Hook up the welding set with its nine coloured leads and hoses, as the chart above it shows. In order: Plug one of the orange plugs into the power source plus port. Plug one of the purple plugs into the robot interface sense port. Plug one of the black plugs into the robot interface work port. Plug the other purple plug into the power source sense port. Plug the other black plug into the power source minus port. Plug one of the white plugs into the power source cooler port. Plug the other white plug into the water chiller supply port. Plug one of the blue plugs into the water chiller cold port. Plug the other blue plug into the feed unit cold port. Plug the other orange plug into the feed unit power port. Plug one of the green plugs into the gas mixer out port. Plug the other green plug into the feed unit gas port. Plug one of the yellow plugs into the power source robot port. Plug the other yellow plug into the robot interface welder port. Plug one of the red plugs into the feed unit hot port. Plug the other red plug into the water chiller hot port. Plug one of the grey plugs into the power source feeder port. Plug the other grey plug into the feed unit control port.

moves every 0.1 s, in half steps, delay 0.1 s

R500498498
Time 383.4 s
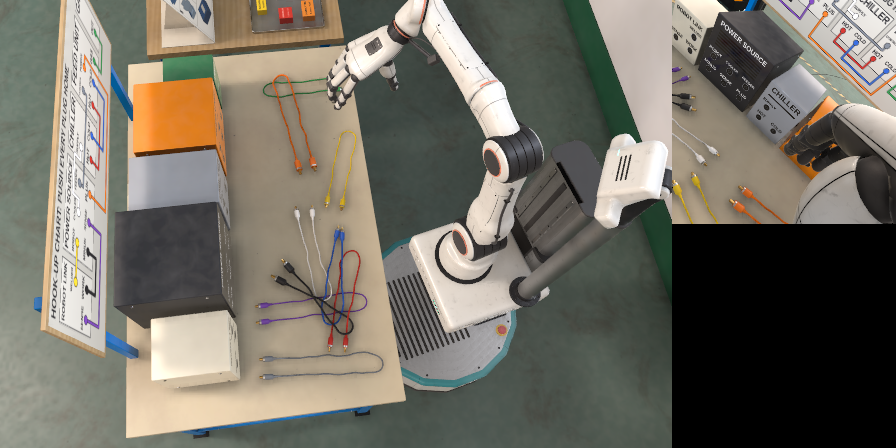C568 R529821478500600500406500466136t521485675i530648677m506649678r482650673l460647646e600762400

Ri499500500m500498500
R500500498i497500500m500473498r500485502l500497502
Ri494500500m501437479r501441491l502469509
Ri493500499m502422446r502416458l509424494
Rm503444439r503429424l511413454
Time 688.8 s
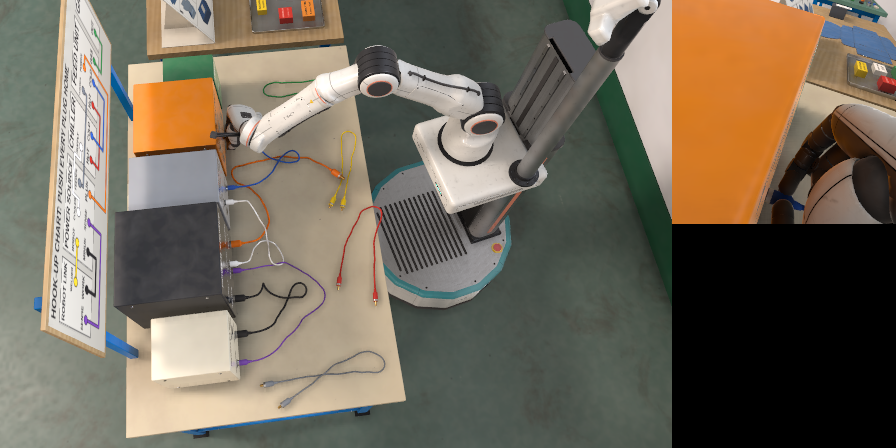C568 R423910496464593497490499600000t524552654i526579657m509564589r486561579l469559572e534788471

Rt500499500i500500501
Ri500501500
R498496498t501498500i500502500
R504496499t501497500i500502499
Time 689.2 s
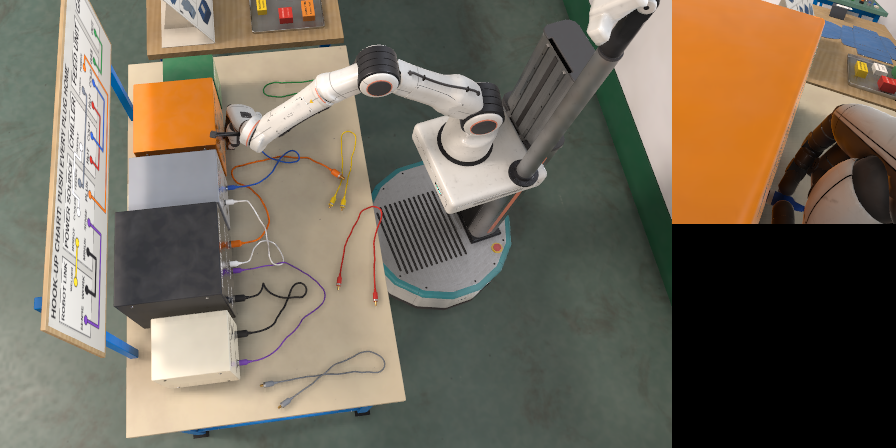C568 R423910496463593497490499600000t523551655i526580658m509564589r486561579l469559572e534787471

R508488500t500495500i499504500
R514482503500500502500t500491500i499511499m500498507r500498506l501498505
R535474509498496512500t500494500i499509499m500497510r500498505
R556468515496492522500i499505499m500498512r500497510l501497508
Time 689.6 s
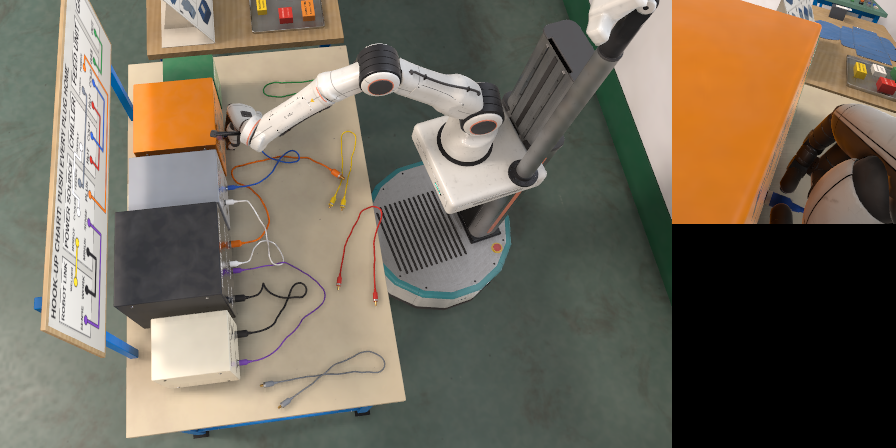C568 R424908495463593497490499600008t524546654i525586657m509564590r486561580l469559573e535785471

R559470512497494516500m500500509r500499506l500499505
R544478507497498505500i500499500m499501506r500500505l500500504
R520488502r500500503l500500502
Rm500500502r500500503l501500502
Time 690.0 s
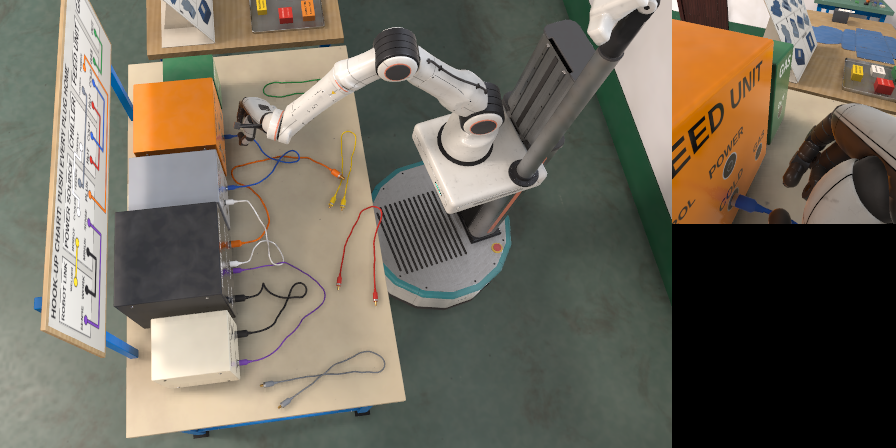C568 R434902497453588493486500599013t524542654i524591656m509562603r486558589l469556581e544774473

Rl501500502
Rr500499502l501500502
R506496501500498500500
R520488502500490500500r500499501l500499501
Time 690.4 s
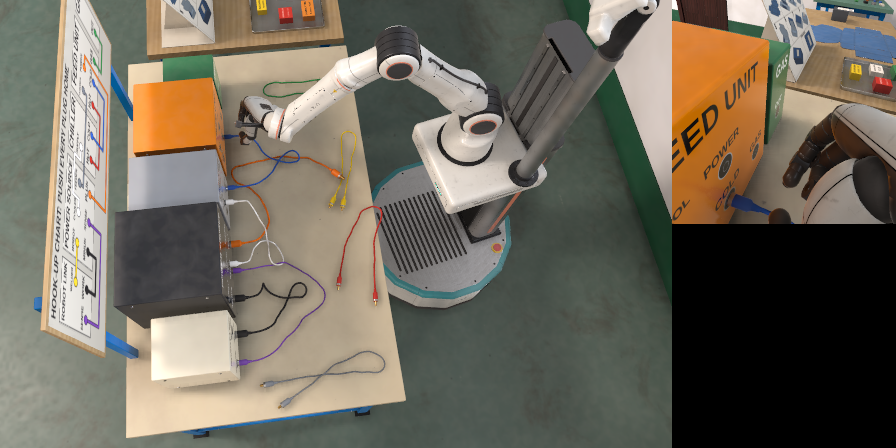C568 R434902497454588493486501599013t524542654i524591656m509562605r486558592l470556583e545773473

R534482503500480500500l500499501
R538480502500470502500
R541486500500462500500t500498500i500502500
R537490497500462500500i500503500
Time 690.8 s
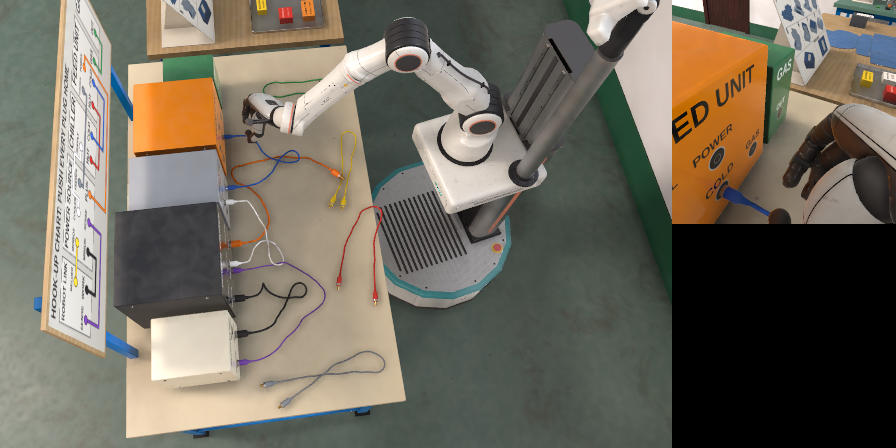C568 R440899497455588487473500596013t524542654i524591656m509562605r486557593l469555584e551768476

R533492496498464500500t500498500
R529494496498468500500
R527496495498470502500
R523496496498474502500
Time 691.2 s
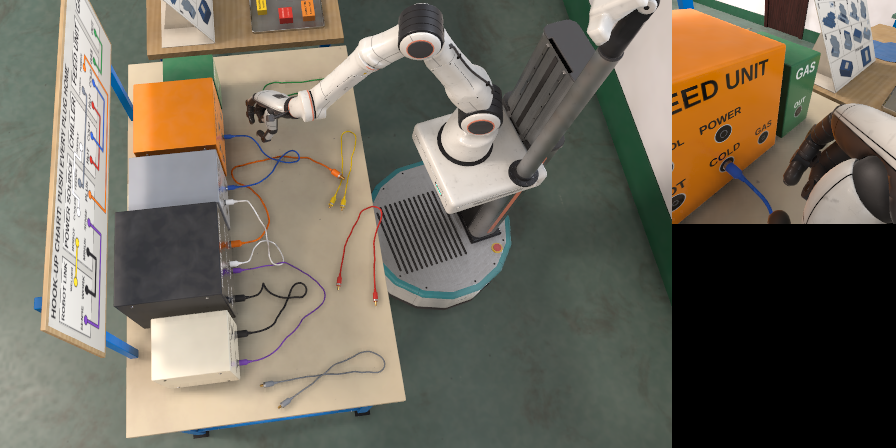C568 R447898496461589476448500585016t524540654i525594656m509562605r486557593l469555584e558762480

R521496496498476500500
R519496496498476502500
R521498496498478502500
R520496494498478500500
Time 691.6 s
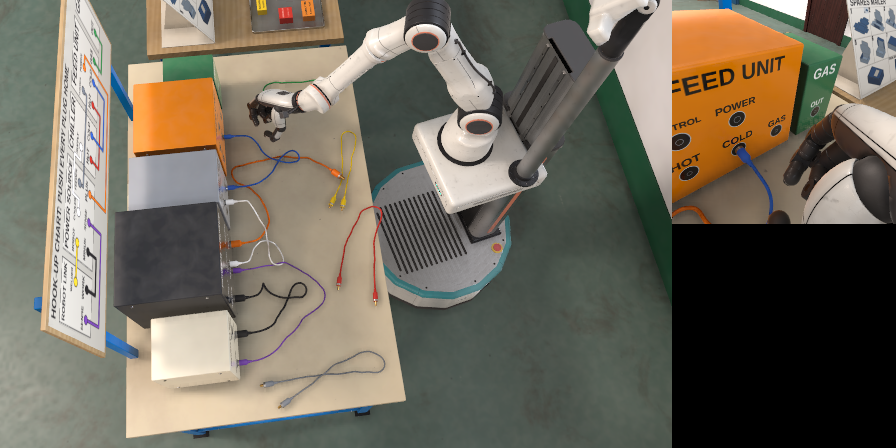C568 R452898494466589469433500574016t524540654i525594656m509562605r486557593l469555584e561760484

R520496494498476500500
R520498494500476502500
R520498494498476502500
R522498492498474500500
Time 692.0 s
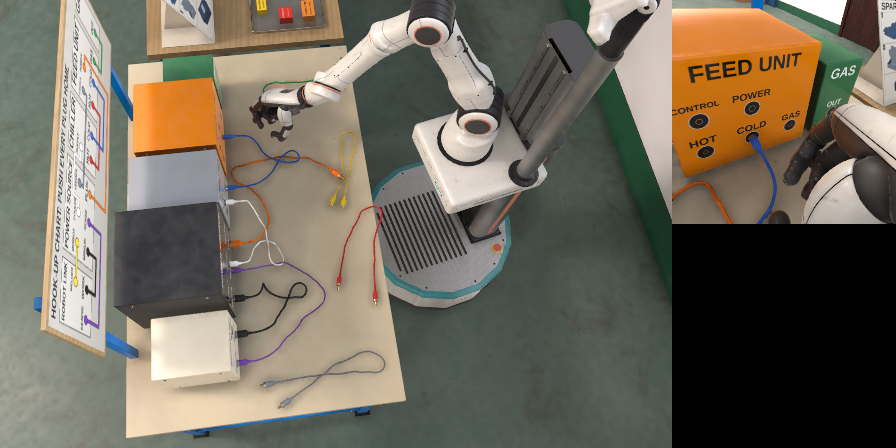C568 R457898493471589464421500562016t524540654i525594656m509562605r486557593l469555584e563759487

R526500493498470500500
R528500491498466500500
R533502488498458500500
R537502487498452500500
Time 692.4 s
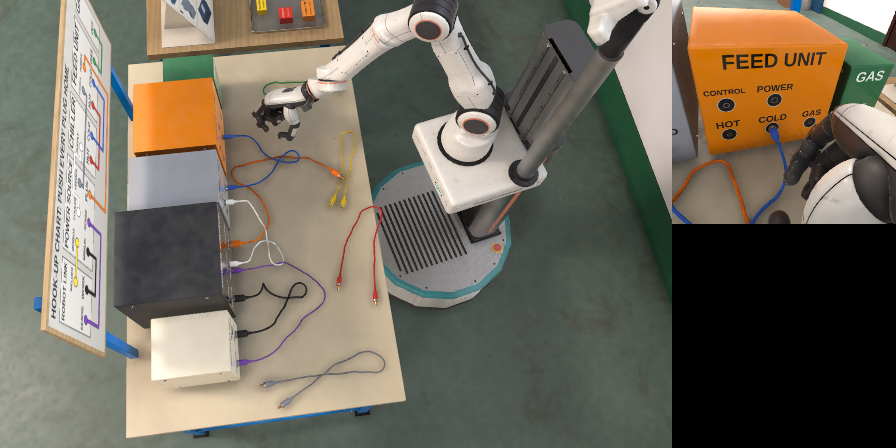C568 R462897491480589458410500543016t524540654i525594656m509562605r486557593l469555584e564759491

R544504486498448500500
R546504485498444500500
R546504483498442500500
R546506483498442500500
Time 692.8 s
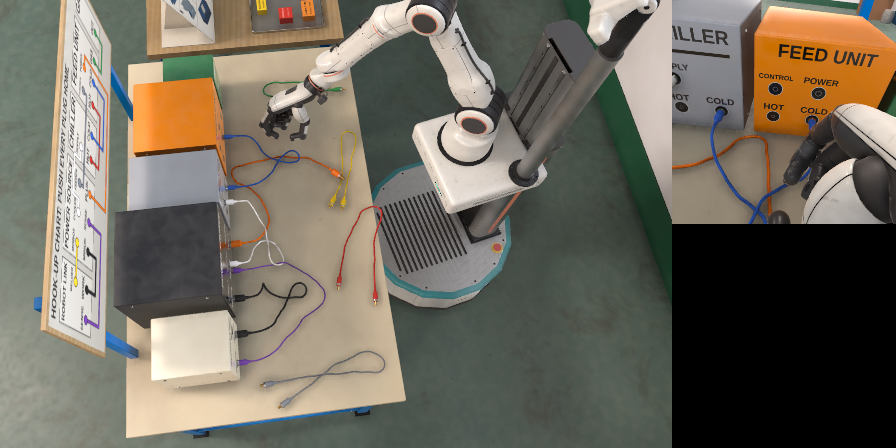C568 R470898489494589454401500512016t524540654i525594656m509562605r486557593l469555584e563761496

R547506481498442500500
R547508481498442498500
R547508479498442500500
R547510479496442499500
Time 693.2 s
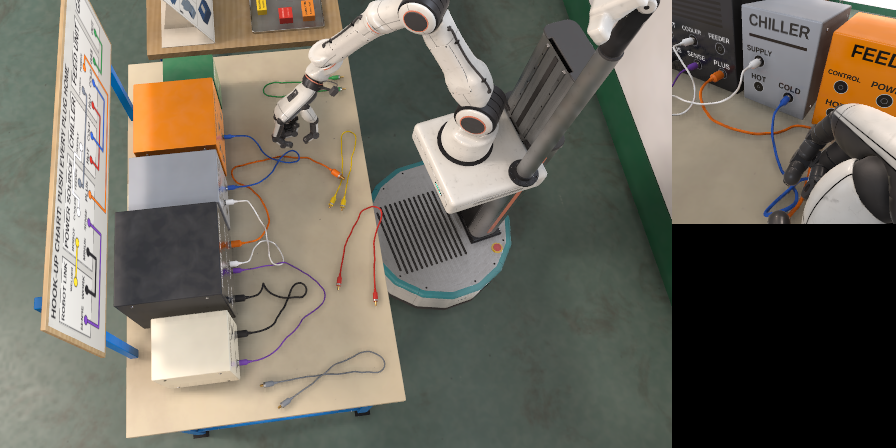C568 R483900484517589458407500464016t524540654i525594657m509562605r486557593l469555584e559765500

R547512477498440500500
R547514477498440500500
R548518475498442500500
R548524475498446500500
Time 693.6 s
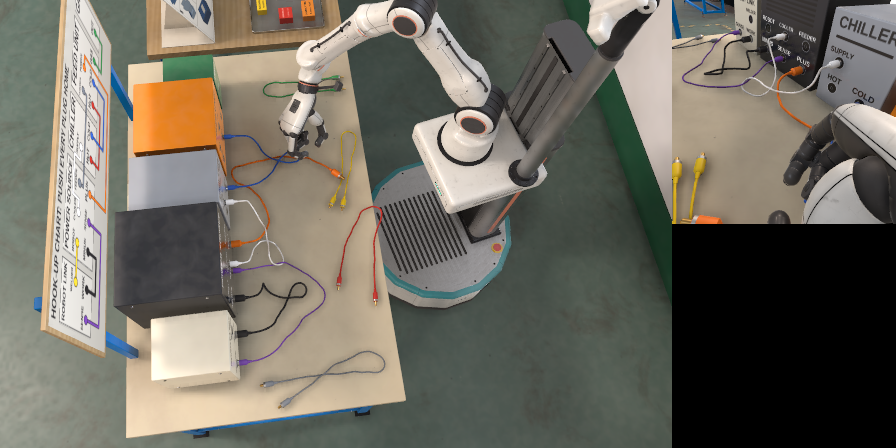C568 R492903480531589467427500432016t524540654i525594657m509562605r486557593l469555584e553770501

R544528476498458500500
R539532479498478500500
R527528485500492500500
R516514493
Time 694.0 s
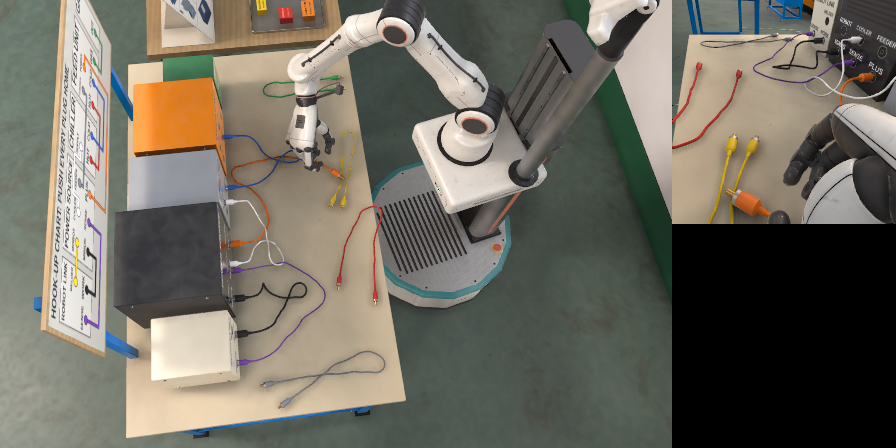C568 R503910475541589479455500411016t524540654i525594657m509562605r486557593l469555584e548774499

hold
hold
hold
R519520485498516500500
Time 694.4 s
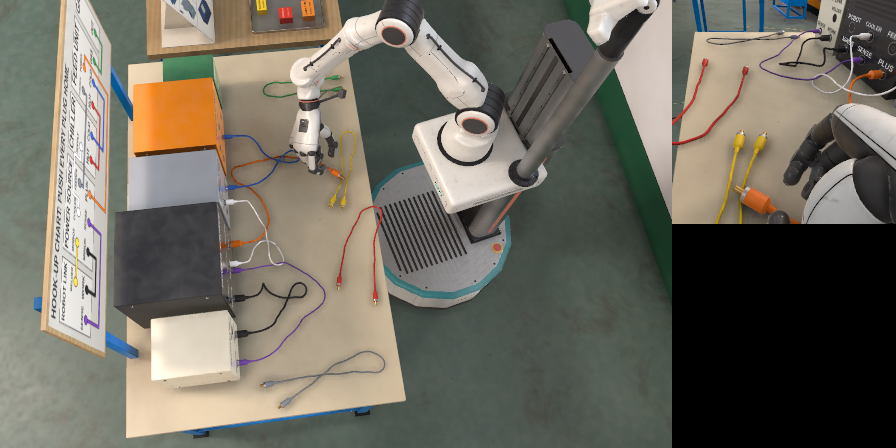C568 R505912475542589480456500410016t524540654i525594657m509562605r486557593l469555584e547775499

R536542474498528500500
R535542478500522500500
R519528487
R509514494
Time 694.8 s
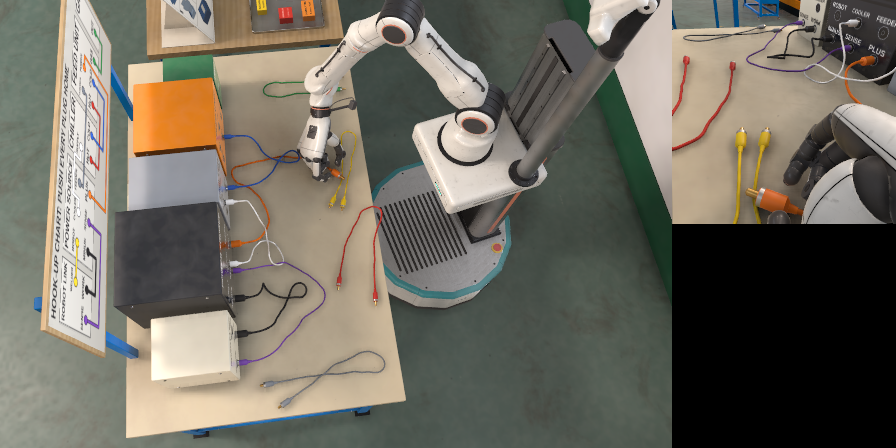C568 R510919470539588474444500417016t524540654i525594656m509562605r486557593l469555584e548775500

hold
hold
hold
R502502500
R502506500
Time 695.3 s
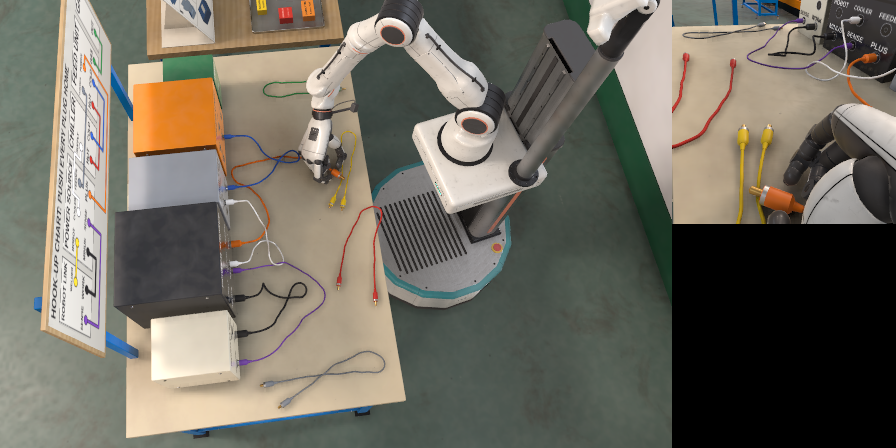C568 R511920470539588474444500417016t524540654i525594656m509562605r486557593l469555584e547775500

R504508501
R502508500500502500500
R502506500
R502506500
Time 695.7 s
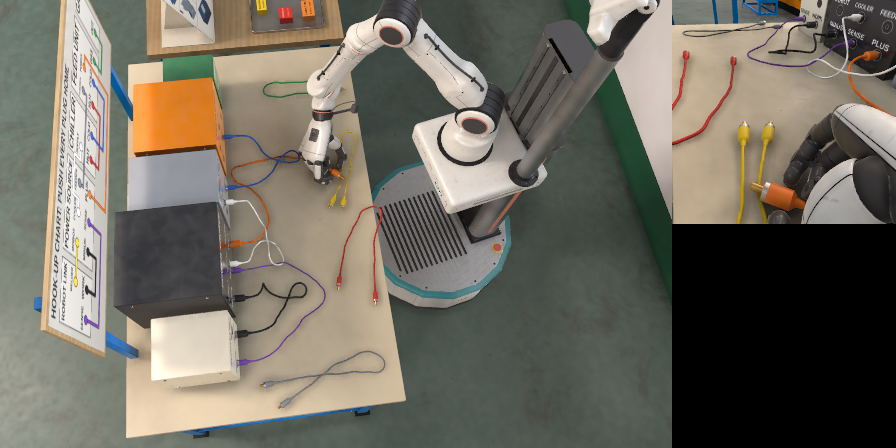C568 R511922470539588474444500417016t524540654i525594656m509562605r486557593l469555584e546777500

R502506498
R502498500
Ri499500501
hold
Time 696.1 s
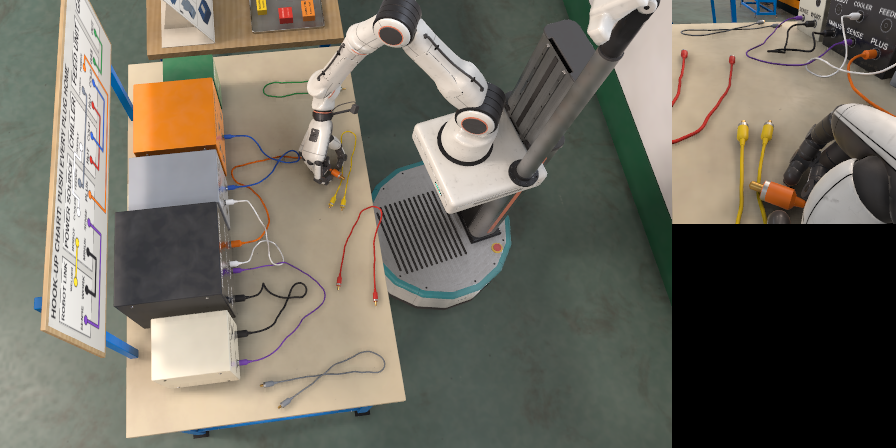C568 R511922470539588473443500418017t524540654i525594656m509562605r486557593l469555584e546777500

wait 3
R502500498498498498500t500504500i500496500
R502500500497498493500t500505500i500495500
R502498500497498495500i500495500
Ri501495500
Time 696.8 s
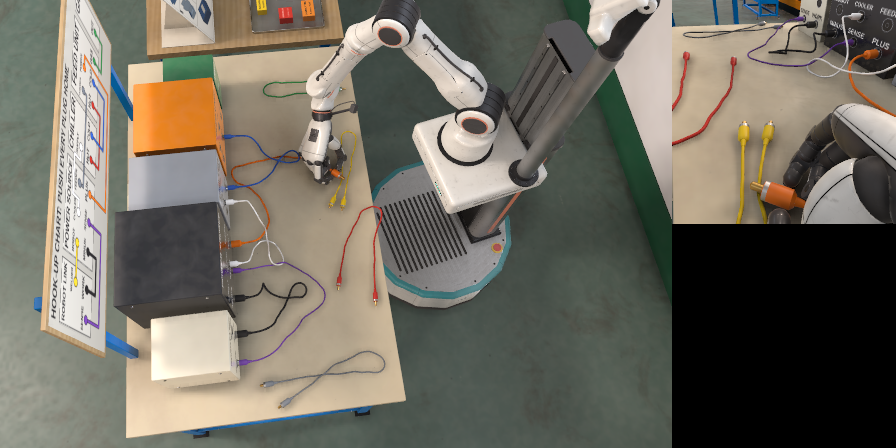C568 R511922470541587473444500417012t524543654i524591657m509562605r486557593l469555584e545778501

R500498498t500501500
Rt500502500i501495500
Rt500503500i500495500
Rt500504500i500499500
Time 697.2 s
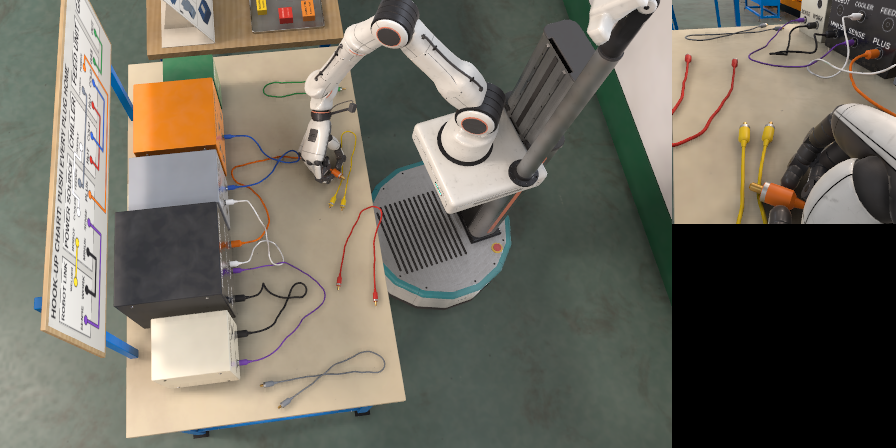C568 R511922470541587472444500417007t524545655i525586657m509562605r486557593l469555584e545778501

Rt500502499i500497498
Rt501508496i502491495m500500496r500501497l501501497
Rt502513493i503485492r500500496l501501496
R502498500t502515493i503485492m500500495r500500496
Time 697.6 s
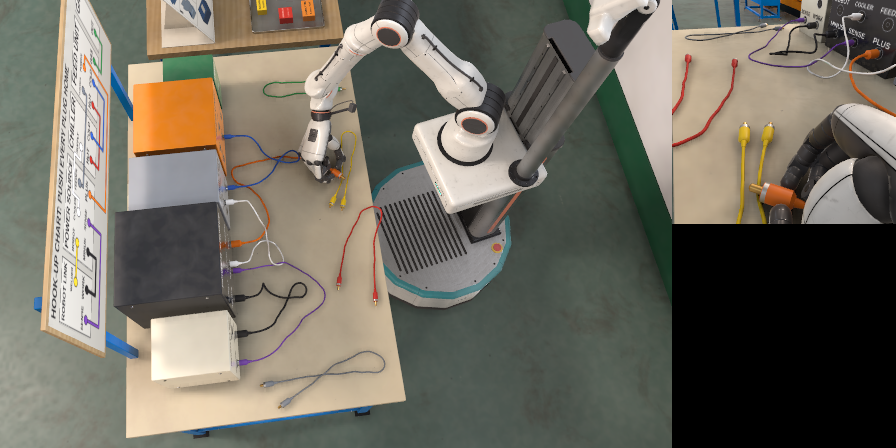C568 R511922470541587472444500417005t524547654i525584656m509562604r486557593l470556584e545778501

R502494500t502516493i503485492m500500495r500500496l501501496
R502486500t502515494r500500496
R502478500m500500496r500500496l501501497
R502470500m500500496r500501496l500501497
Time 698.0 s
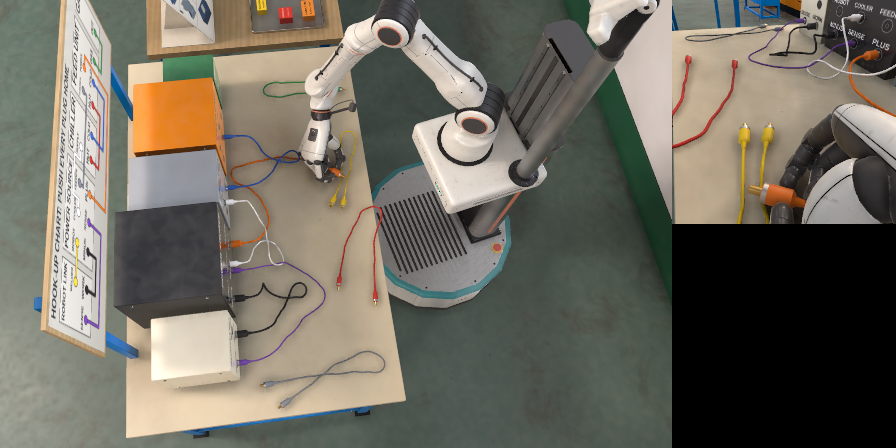C568 R511921470541587472444500417003t524548654i527583656m509562598r486557587l470557579e546777501

R502462498
R502462498m500500496r499501496l500501497
R500474500m500500496r499501496l500501497
hold
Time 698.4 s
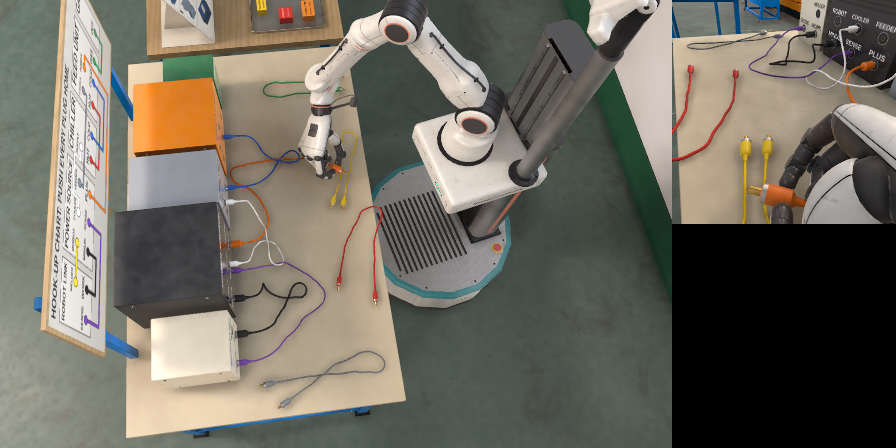C568 R511914470541587472444500417003t524548654i527583656m509562593r486558583l470558575e550772499

Rm500502498r500502498l500501498
hold
R502496500500502500500
R495480503500512500500t503515494m500501499r499502499
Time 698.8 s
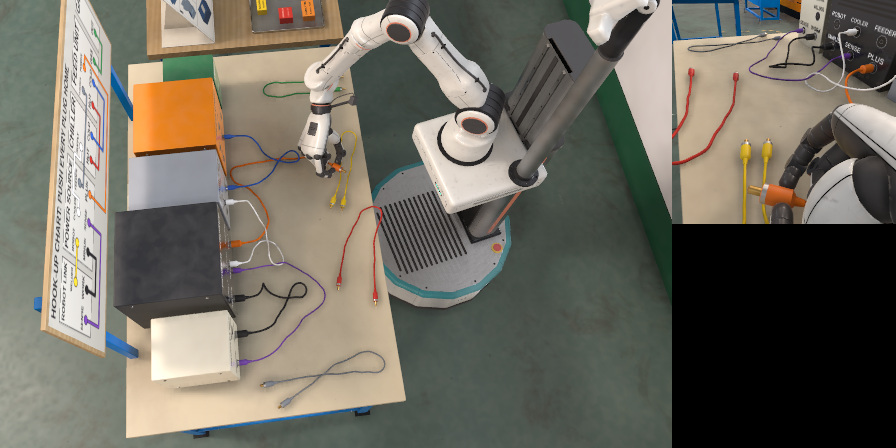C568 R511913470541587472444500417004t524548654i527583656m509564590r486560580l469560572e550772499

R488462508500524500500
R478450516500540500500
R469446522500552500500
R464450526500558500500
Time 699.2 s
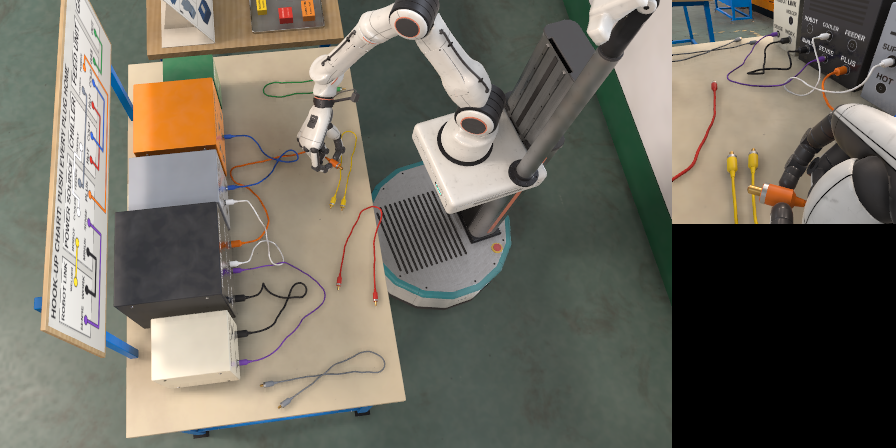C568 R508906471536587465430500428004t524548654i527583656m509564589r485561579l469560572e557766499

R462456525502560500500
R458460524502560500500
R456464524502560500500
R454470526502560500500
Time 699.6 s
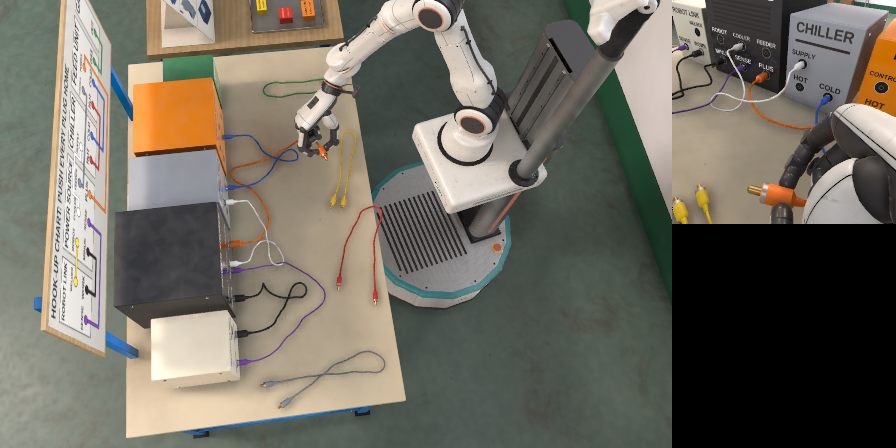C568 R498896477517587454406500466004t524548654i527583656m509565589r485561579l469560572e569758497

R454474526502560500500
R453476523504558503500
R451480523504558503500
R453484521504556501500
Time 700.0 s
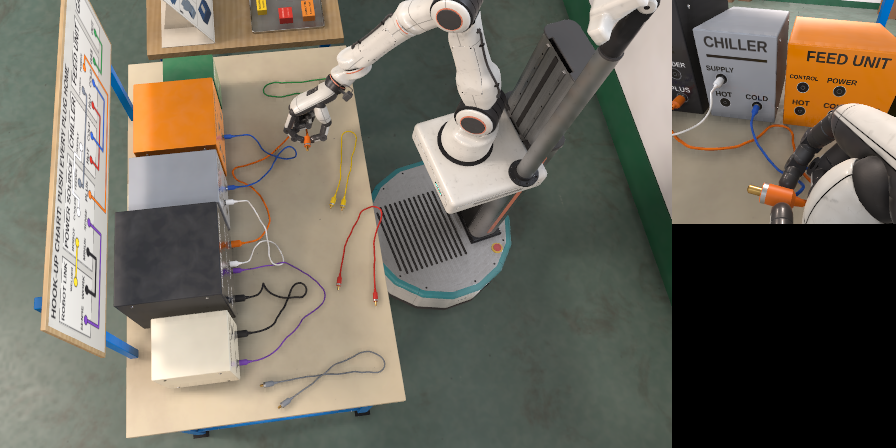C568 R487890482496587451400500510004t524548654i527583656m509565589r485561579l469560572e577753491

R458488518504550501500
R464492515504542501500
R469494514502536500500t504515493i501485493
R471496511502532500500
